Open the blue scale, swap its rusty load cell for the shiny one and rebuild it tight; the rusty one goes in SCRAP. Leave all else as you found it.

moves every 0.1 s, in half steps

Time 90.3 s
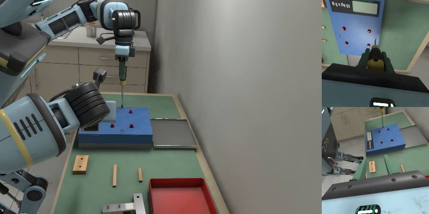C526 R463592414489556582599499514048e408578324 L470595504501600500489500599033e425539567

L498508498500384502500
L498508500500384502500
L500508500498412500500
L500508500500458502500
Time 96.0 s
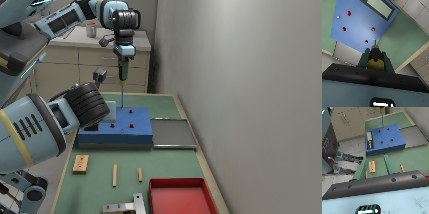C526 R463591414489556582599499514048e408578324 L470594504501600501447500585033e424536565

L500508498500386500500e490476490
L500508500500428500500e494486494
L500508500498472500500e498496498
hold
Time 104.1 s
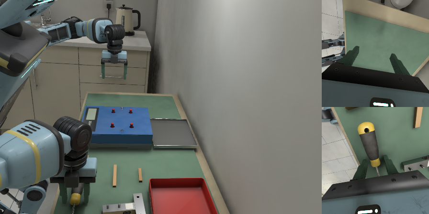C526 R454645389500600500599501512046e411582325 L453617558500600500599500513090e392571604

R500488500
R500462500
R500434500
R500416500
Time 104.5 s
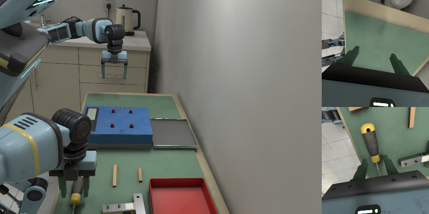C526 R454637389500600500599500512046e410581325 L453617558500600500599500513090e392571604

R502416508500508500500
R509428528500526500500
R516448547500546500495
R521472559500570500500e568496535
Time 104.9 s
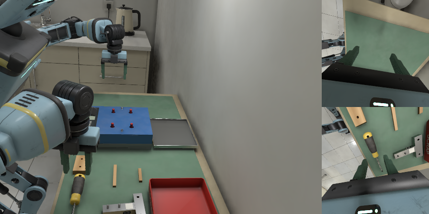C526 R455623393500600500600500499046e417579328 L453617558500600500599500513090e392571604

R523490567500586500493e572498541
R523498573500592500500e574502548
R524500577500596500497e574502554
R526500579502598500500
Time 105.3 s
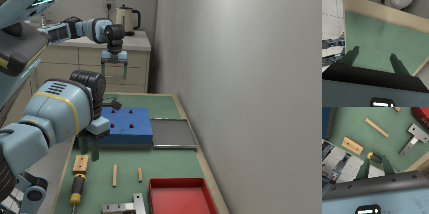C526 R460621409500600500575500433036e433579338 L453617558500600500599500513090e392570604

R528500583502600500500
R528500585500602500497
R528500585500602500500e561494575
R528500587500606500497
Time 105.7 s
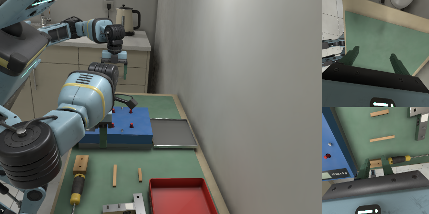C526 R466621428500600500510500400033e447578354 L453617558500600500599500513090e392571604

R530498590500608500500
R530498592502610500496
R530500592502610500500
R528504585500604500500
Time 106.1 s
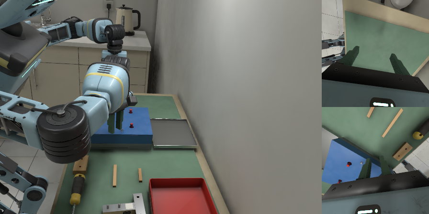C526 R473621447500600500435500424026e457578372 L453617558500600500599500513090e392571604

R523514571500588500500
R516520551500562498500e514500549
R509514524500530498500
hold
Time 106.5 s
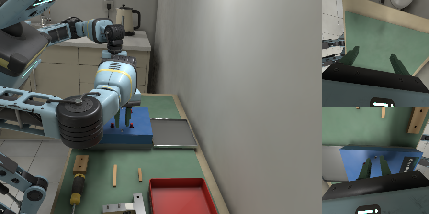C526 R476624459500600499407500462026e461578384 L453617558500600500599500513090e392571604

R500498498502502500500
hold
R500500500
R500506500
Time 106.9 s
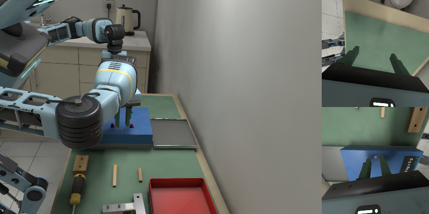C526 R476623459500600500407500463026e461578383 L453617558500600500599500513090e392571604

R500520502
R498528500
R498526500
R500516500
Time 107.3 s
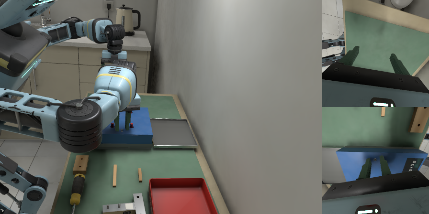C526 R476628459500600500407500463026e461581383 L453617558500600500599500513090e392571604

hold
hold
R500500500500500500475
hold
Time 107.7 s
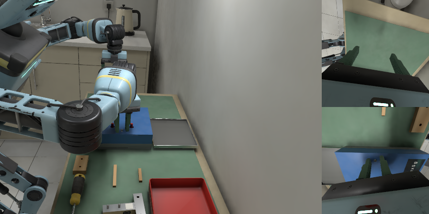C526 R476629459500600500407500463020e461581383 L453617558500600500599500513090e392571604

hold
hold
hold
hold
R500500500500452500500
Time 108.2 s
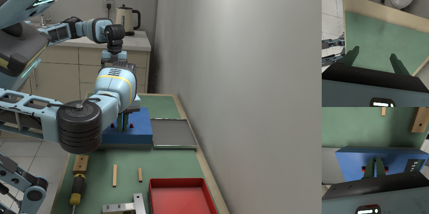C526 R476629459500600500407500463008e461581383 L453617558500600500599500513090e392571604

R500500500500404500500
R500500500500384500500
R500500500500384500500
R500500500500382500500e500494500
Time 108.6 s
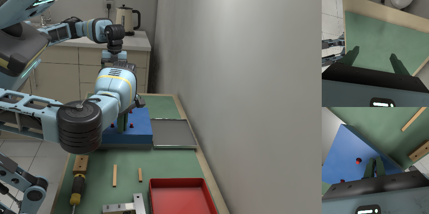C526 R476629459500600500460500408008e461581383 L453617558500600500599500513090e392571604

R500500500500380500500
R500500500500380500500
R500500500500380500500
R500500500500380500500
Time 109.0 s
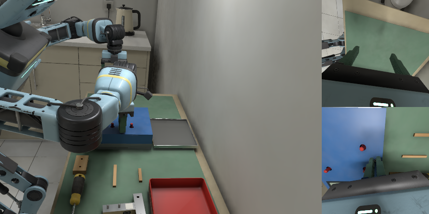C526 R476629459499600500546500411008e461581383 L453617558500600500599500513090e392571604

R500500500502380500500e500494498
R500500500502380500500
R500500500502378500500
R500502500500380500500
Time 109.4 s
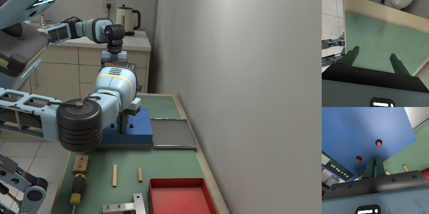C526 R476629459499600500598501480008e461580383 L453617558500600500599500513090e392571604

R500502500500382498500
R500502500500380500500e500494500
R500502500500378500500
R500502500502380500500
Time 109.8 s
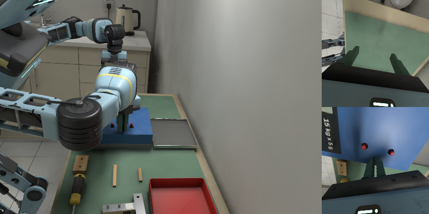C526 R476629459500600500577500564008e461579383 L453617558500600500599500513090e392571604

R500502500502380500500
R500502500500382500500
R500502500500380500500
R500502500500380500500e500494500
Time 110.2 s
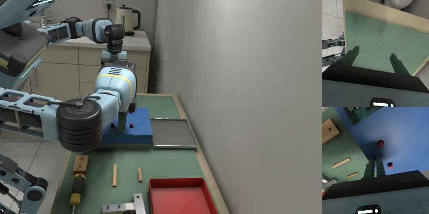C526 R476629459500600500499500600008e461580383 L453617558500600500599500513090e392571604

R500502500500380500500
R500502500500380500500
R500500500500386500500
R500498500500426500500
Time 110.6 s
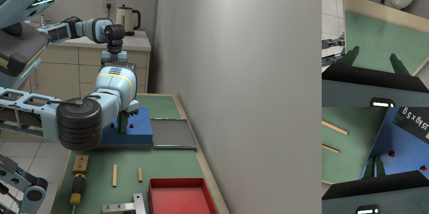C526 R476629459500600500429500571008e461579383 L453617558500600500599500513090e392571604

R500496500500470500500
hold
hold
R500498500
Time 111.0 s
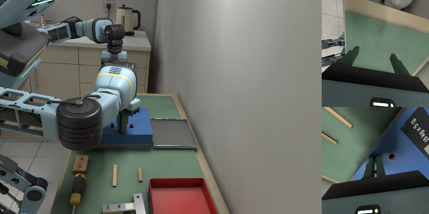C526 R476628459500600500415500553008e461579383 L453617558500600500599500513090e392571604

hold
hold
R500492500
R498480500500502500500
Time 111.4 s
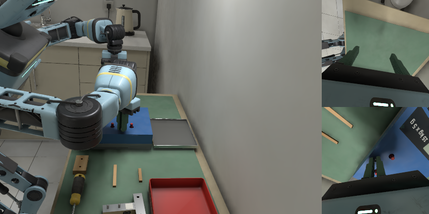C526 R476627459500600500415500553008e461579383 L453617558500600500599500513090e392571604

R490468490500508500500
R481462475500518500500
R462472450500534500500
R445488429500548500500e475492427
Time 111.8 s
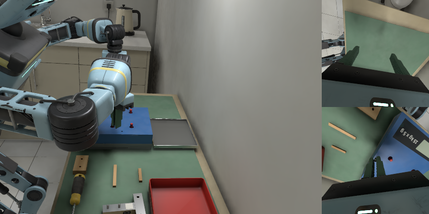C526 R470621451500600500427500568008e459576377 L453617558500600500599500513090e392571604

R438498421500554500500e468494418
R436500419500556502500e462498418
R436500419500558502500e456496420
R438502419500556502500
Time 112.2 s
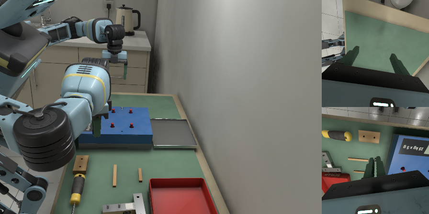C526 R456620434500600500461500592008e451575359 L453617558500600500599500513090e392571604

R445510429498552502500
R455522442498546502500
R470534463500528500500
R485542481500510500500
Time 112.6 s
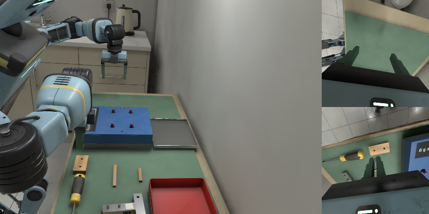C526 R448626423500600500487500599008e442577346 L453617558500600500599500513090e392571604

R494552492
R500556498
R500538500500500500500
hold
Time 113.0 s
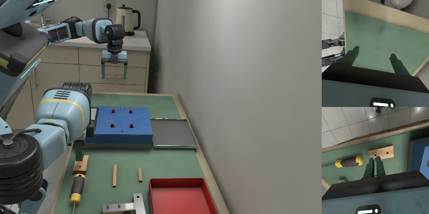C526 R448635422500600500487500599008e440582345 L453617558500600500599500513090e392571604

hold
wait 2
R502504502
R502508502
R500510502
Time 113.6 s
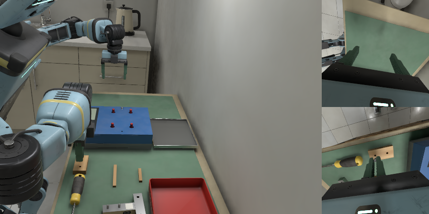C526 R448636423500600500487500599008e441583346 L453617558500600500599500513090e392571604

R500510500
R500510500
R500510500
R500510500e500500500
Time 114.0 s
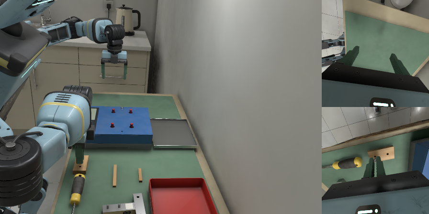C526 R448637423500600500487500599008e441584346 L453617558500600500599500513090e392571604

R500510500e500500500
R500510500e500500500
R500510500
R500510500
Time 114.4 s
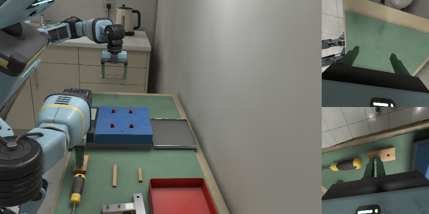C526 R448640423500600500487500599008e441584346 L453617558500600500599500513090e392571604

R500512500
R500510500
R500510500
R500510500
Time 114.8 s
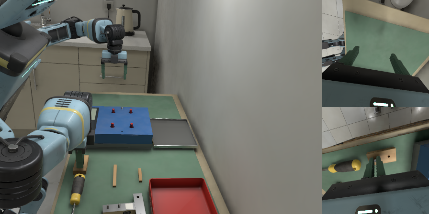C526 R448642423500600500487500599008e440585346 L453617558500600500599500513090e392571604

R500508500
R500500500
hold
hold
